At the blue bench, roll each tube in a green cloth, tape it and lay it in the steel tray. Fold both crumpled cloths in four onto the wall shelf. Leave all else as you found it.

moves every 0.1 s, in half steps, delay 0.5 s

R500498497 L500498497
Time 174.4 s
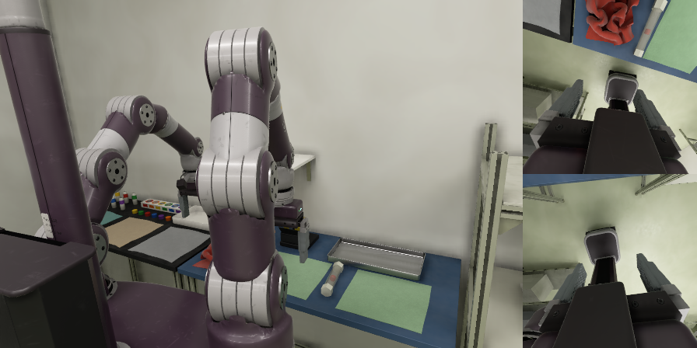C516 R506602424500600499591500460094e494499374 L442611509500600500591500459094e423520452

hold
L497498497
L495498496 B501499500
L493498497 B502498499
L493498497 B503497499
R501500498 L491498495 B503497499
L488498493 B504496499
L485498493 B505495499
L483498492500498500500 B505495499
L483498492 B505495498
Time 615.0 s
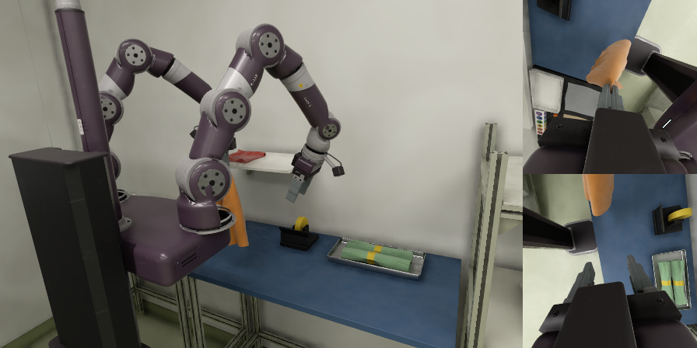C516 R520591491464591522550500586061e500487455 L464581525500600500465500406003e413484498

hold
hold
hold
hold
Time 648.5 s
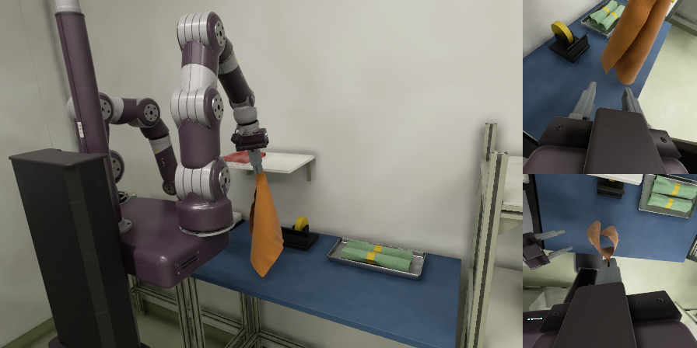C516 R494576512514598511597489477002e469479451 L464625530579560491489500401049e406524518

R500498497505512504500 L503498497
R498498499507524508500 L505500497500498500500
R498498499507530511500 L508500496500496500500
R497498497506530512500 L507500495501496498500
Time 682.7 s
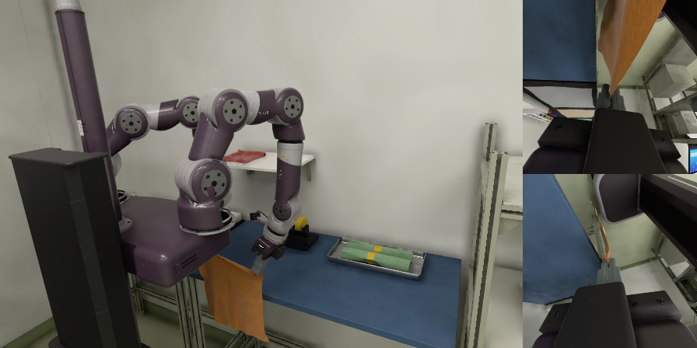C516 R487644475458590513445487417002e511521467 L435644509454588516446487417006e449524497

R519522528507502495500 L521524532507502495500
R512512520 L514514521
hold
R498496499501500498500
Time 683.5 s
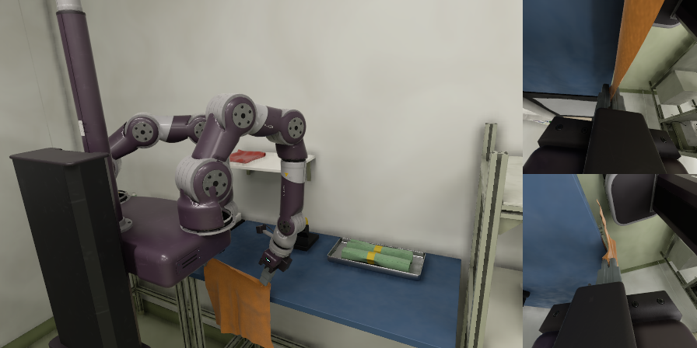C516 R492657483462591518444493418002e512535471 L440657517458588521444493417006e453537502

R507506513501500498500 L507506516504500498500
R516510525505502497500 L517512529505500497500
R521512532507502495500 L522512536507502495500
R521508532507502495500 L522508536507504495500
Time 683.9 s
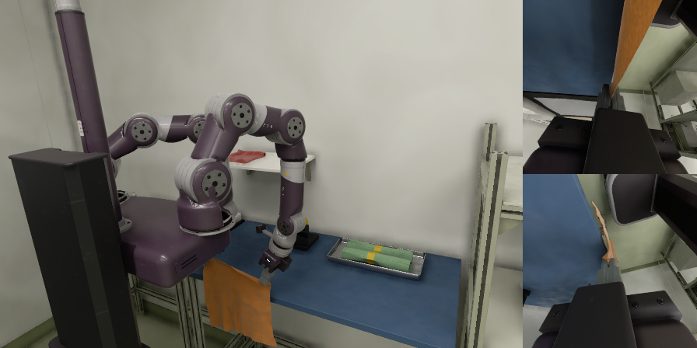C516 R492656482462591518444493418002e512534470 L440657517458588521444493417006e453537502

R520506529507504495500 L524506534508504496500
R520504529509504495500 L522506533508502496500
R522504530509504495500 L524504534509502495500
R522502530507504495500 L527504537508504493500
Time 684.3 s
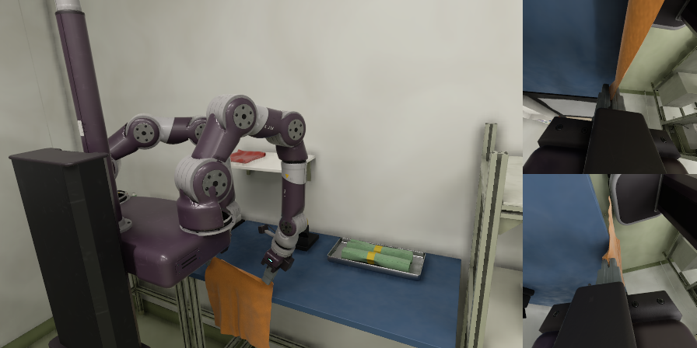C516 R495658486463591521443495418002e513536471 L443659521459588523444496417006e454539503

R522502530507504495500 L527504537508504493500
R522502530508502493500 L525502536508504496500
R521500528509504495500 L524500534508504496500
R521498528509504495500 L525498533509504495500
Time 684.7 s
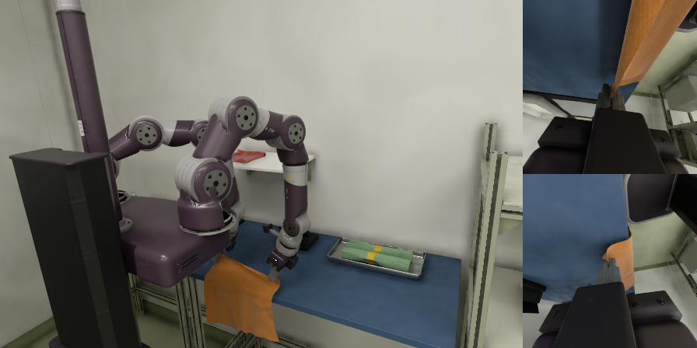C516 R499660493466590526442502419002e512538473 L448660529462588528442501418006e454542506

R523494529511504493500 L526496534511504493500
R522492530512502492500 L527494537512504492500
R522490530513502493500 L527490537512502492500
R523488529513504493500 L525488536513502493500
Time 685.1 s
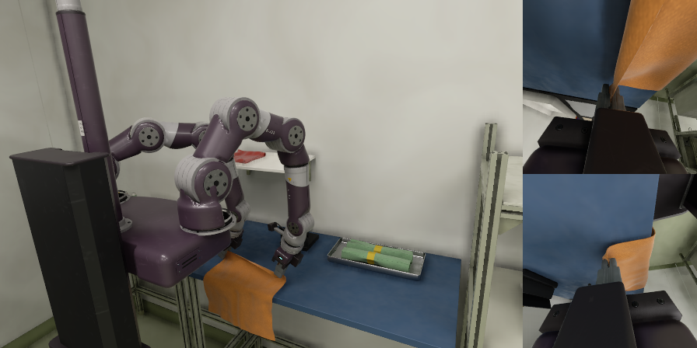C516 R504661500470590531440508420002e512540474 L454661537465587534440508420006e453544509

R521484525513504493500 L522486530513504493500
R513482518512504492500 L518482522513504493500
R508482512509502495500 L512480514511502493500
R503480505507502498500 L505480509
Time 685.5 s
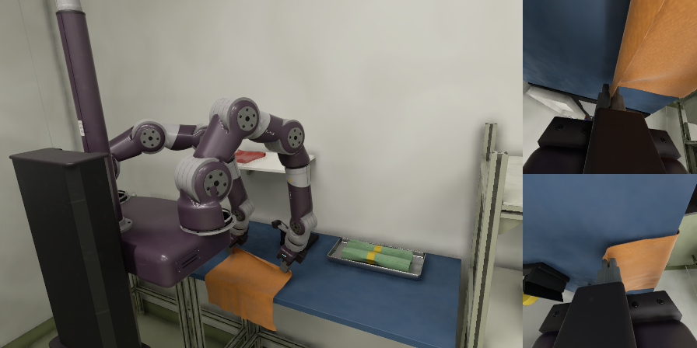C516 R509660506474588539439517422002e512541473 L460661545470586542439516423006e453546510

R503476505504502498500 L502478507504500498500
R502472504503500497500 L504472508504502498500
R500466503504500498500 L502466507504502498500
R500462503 L502462504
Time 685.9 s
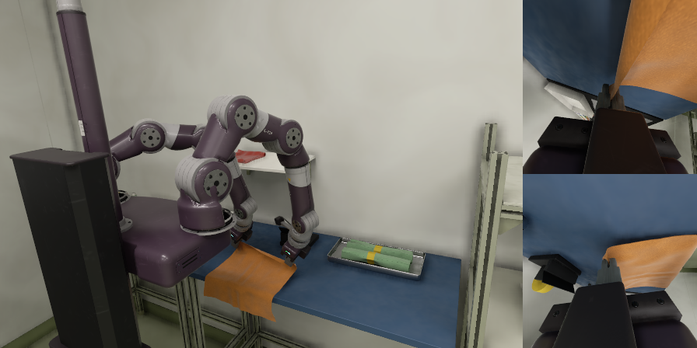C516 R514657511480585548438527426002e510541471 L466657551476583551438527426006e453546511

R500458503503502500500 L500458503503500500500
R500454503503500497500 L500456503504500498500
R499452502503500497500 L499452502504500498500
R497452500504500498500 L499450502
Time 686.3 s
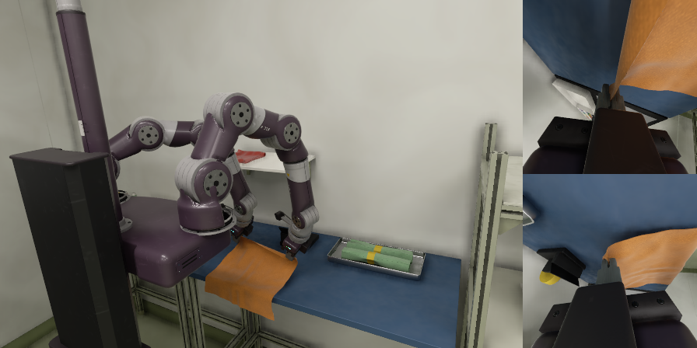C516 R515652512481584551438530427002e509536470 L467652553478582553438530427006e452541510

R497458500 L499458502503500500500
R497468500 L496470502
R497482500 L497482500
L497492500500500500500
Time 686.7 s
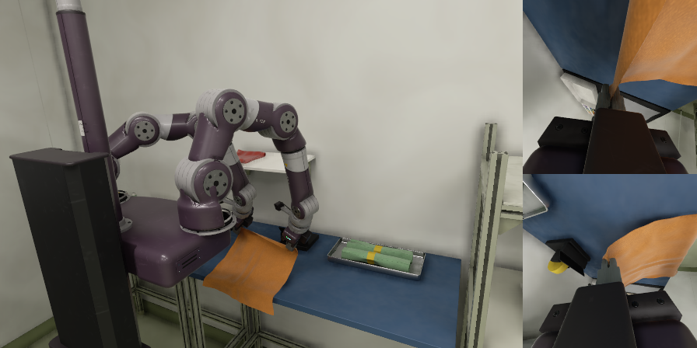C516 R515642513483584552438532428002e507528468 L467642553479581555438533428006e450534509

hold
hold
hold
hold
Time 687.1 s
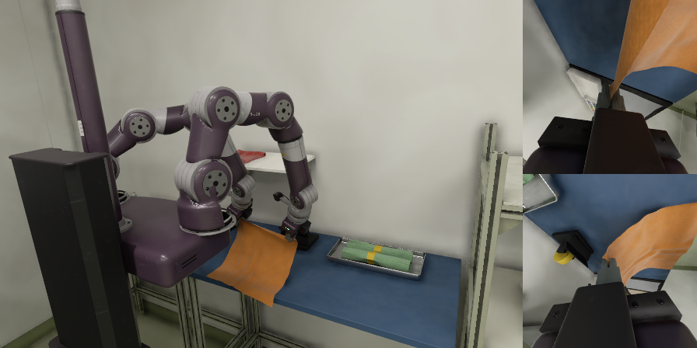C516 R515636513483583553438533429002e505523467 L468636553479580556438534429006e449529508

hold
hold
hold
hold
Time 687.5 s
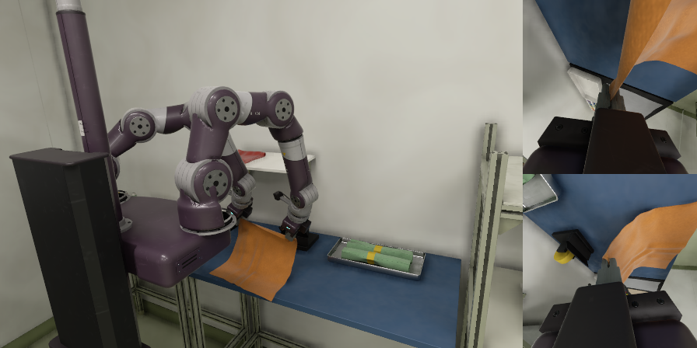C516 R515636513483583553438533429002e505523467 L468636554479580556438534429006e449528508

hold
hold
hold
hold
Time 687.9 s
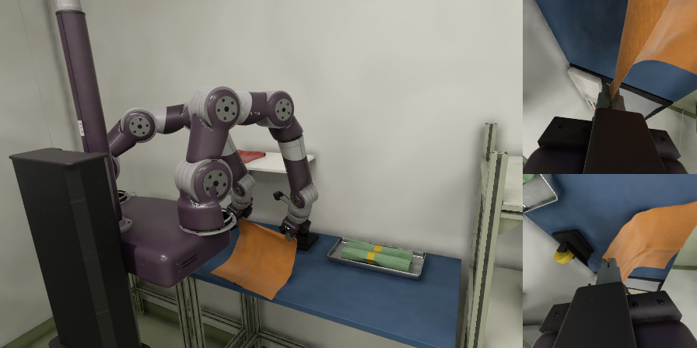C516 R515636513483583553438533429002e505523467 L468636554479580556438534429006e449528508

hold
hold
hold
hold
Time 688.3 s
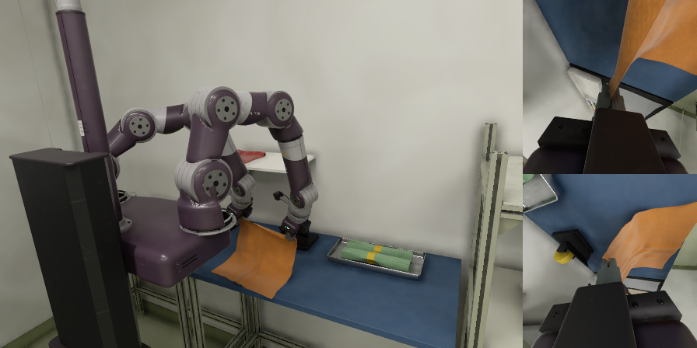C516 R515636513483583553438533429002e505523467 L468636554479580556438534429006e449528508

hold
hold
hold
hold
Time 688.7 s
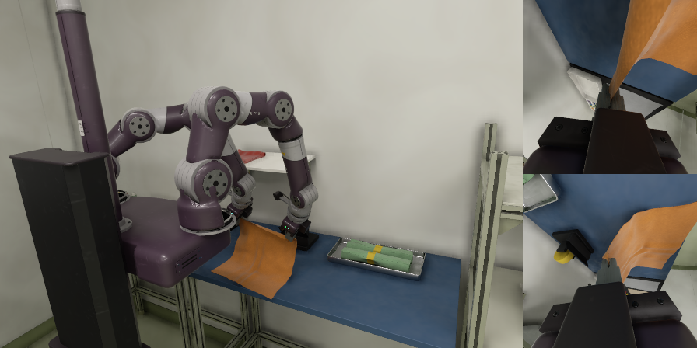C516 R515636513483583553438533429002e505523467 L468636554479580556438534429006e449528508

hold
hold
hold
hold
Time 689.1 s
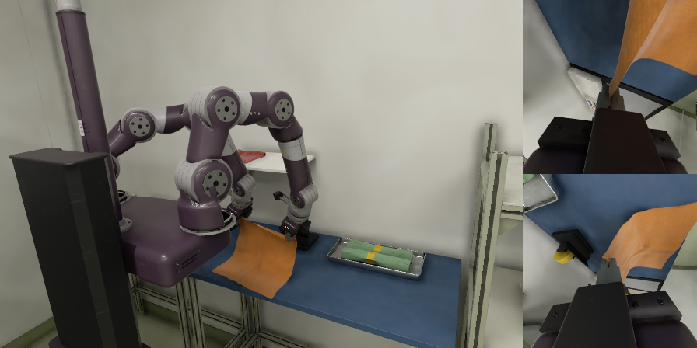C516 R515636513483583553438533429002e505523467 L468636554479580556438534429006e449528508

hold
hold
hold
hold
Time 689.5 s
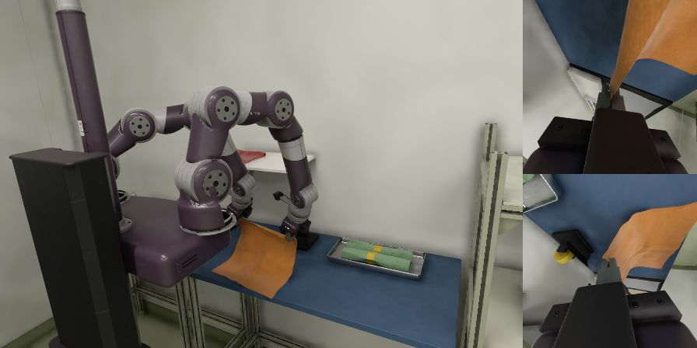C516 R515636513483583553438533429002e505523467 L468636554479580556439534429006e449528508

hold
hold
hold
hold
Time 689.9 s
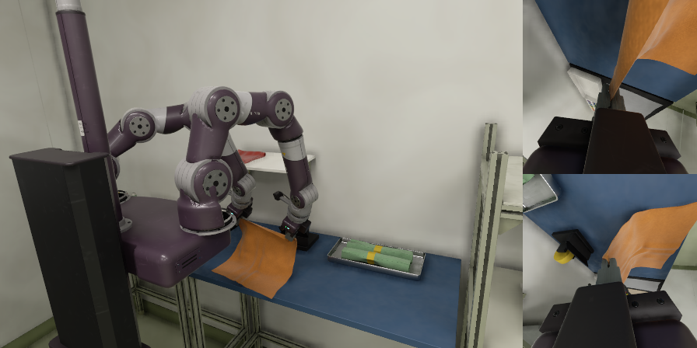C516 R515636513483583553438533429002e505523467 L468636554479580556438534429006e449528508

hold
hold
hold
hold
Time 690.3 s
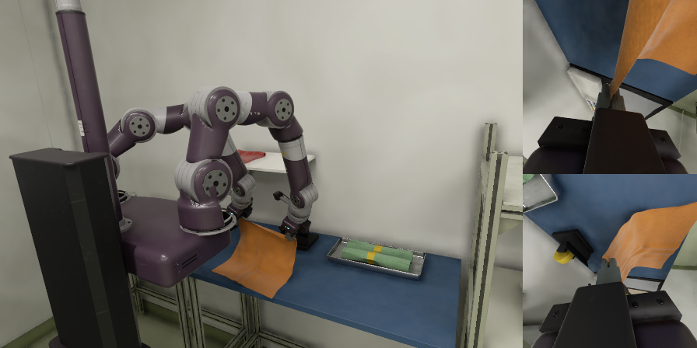C516 R515636513483583553438533429002e505523467 L468636554479580556438534429006e449528508

hold
hold
hold
hold
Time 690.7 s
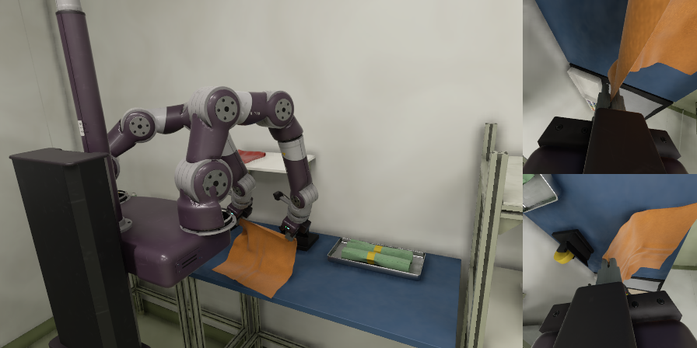C516 R515636513483583553438533429002e505523467 L468636554479580556438534429006e449528508

hold
hold
hold
hold
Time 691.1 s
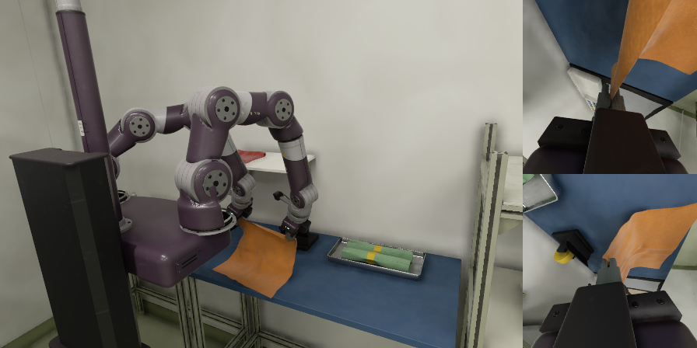C516 R515636513483583553438533429002e505523467 L468636554479580556438534429006e449528508

hold
hold
hold
hold
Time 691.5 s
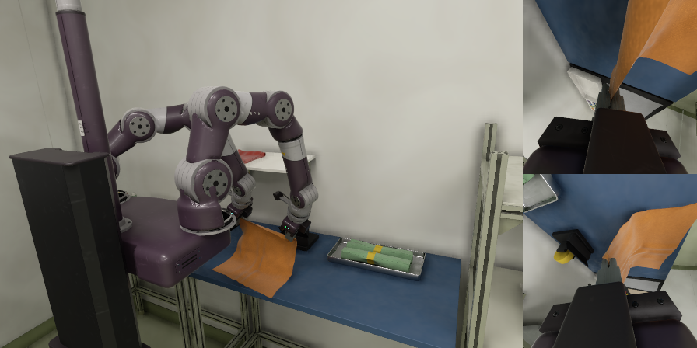C516 R515636513483583553438533429002e505523467 L468636554479580556438534429006e449528508

hold
hold
hold
hold
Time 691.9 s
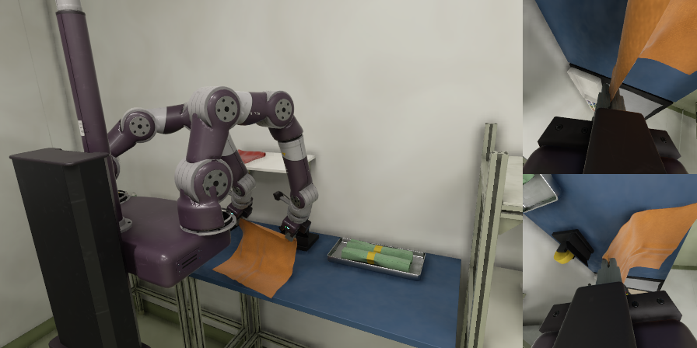C516 R515636513483583553438533429002e505523467 L468636554479580556438534429006e449528508

hold
hold
hold
hold
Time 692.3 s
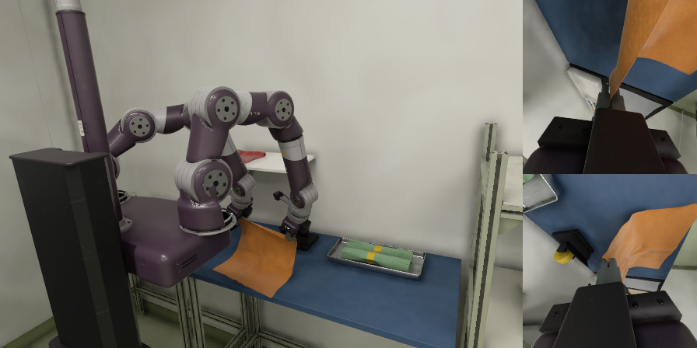C516 R515636513483583553438533429002e505523467 L468636554479580556438534429006e449528508

hold
hold
hold
hold
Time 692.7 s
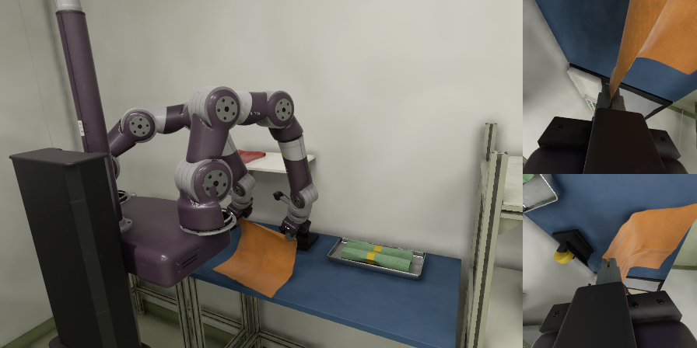C516 R515636513483583553438533429002e505523467 L468636554479580556438534429006e449528508

hold
hold
hold
hold
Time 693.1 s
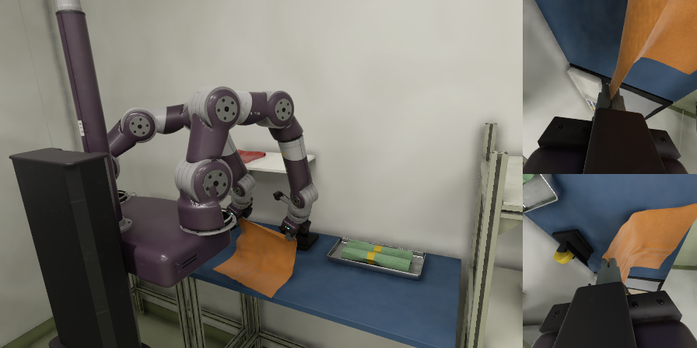C516 R515636513483583553438533429002e505523467 L468636554479580556438534429006e449528508

hold
hold
hold
hold
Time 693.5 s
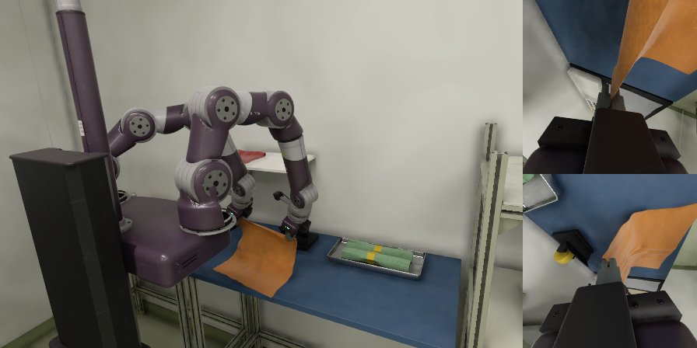C516 R515636513483583553438533429002e505523467 L468636554479580556438534429006e449528508

hold
hold
hold
hold
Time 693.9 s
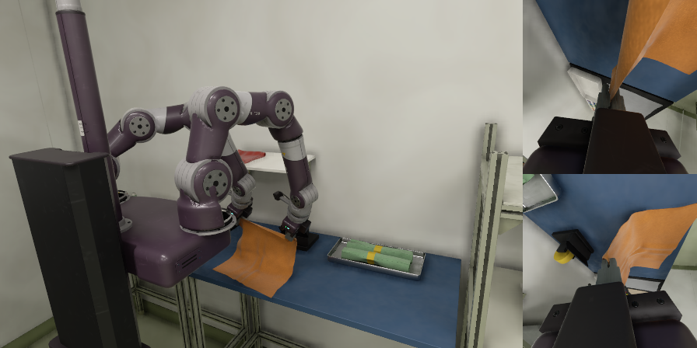C516 R515636513483583553438533429002e505523466 L468636554479580556438534429006e449528508

hold
R500492500501502498500 L497494500
R499486502 L497486500501500498500
R499478502503500500500 L499478502
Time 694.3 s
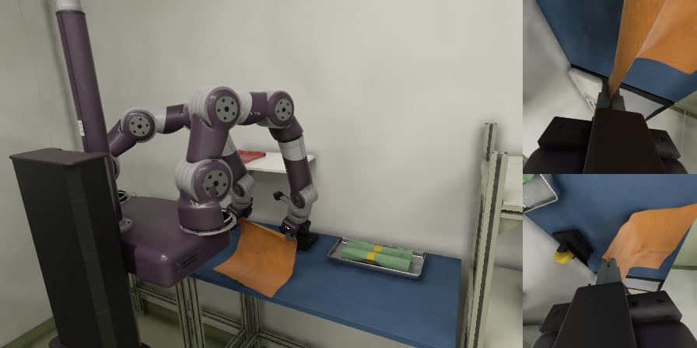C516 R515636513483583553438533429002e505523467 L468636554480580556438534429006e449528508

R499472502504500498500 L499474502504500498500
R499472502 L499472502
R499472502503500497500 L499472502
R499476502 L497476503501500498500
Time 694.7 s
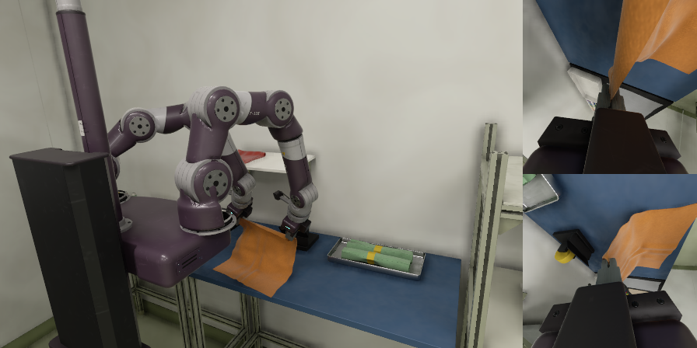C516 R515635513484583554438534429002e504522466 L468635554479580556438534429006e448527508

R499482502 L497484503
L497490500501500498500
hold
hold
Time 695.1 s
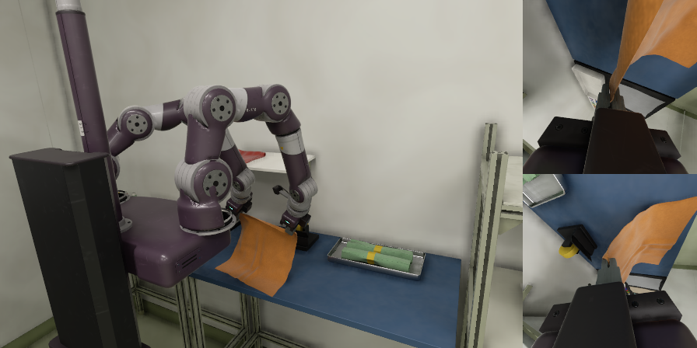C516 R516630514484582555438536430002e503519465 L468630554480579558439536430006e447524508

hold
R497496497501500498500
hold
hold
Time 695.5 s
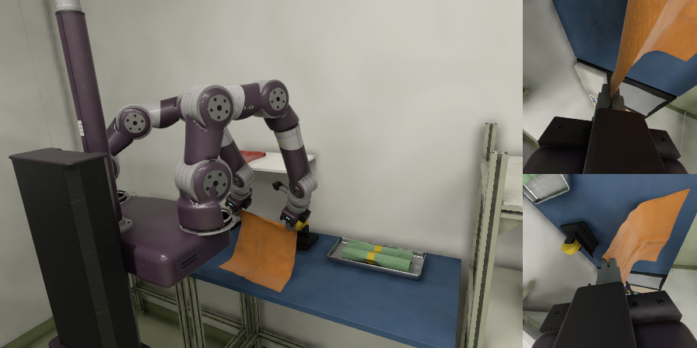C516 R516627514485582556438536430002e502516464 L468627554481579558439537430006e446522507

hold
hold
hold
hold
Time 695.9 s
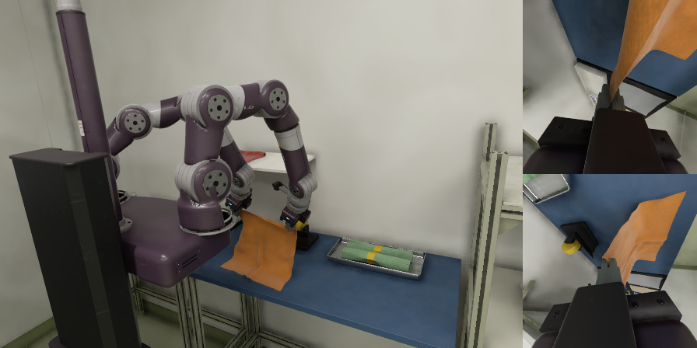C516 R516627514485581556439537430002e502516464 L468627554481579558439537430006e446522507

hold
hold
hold
hold
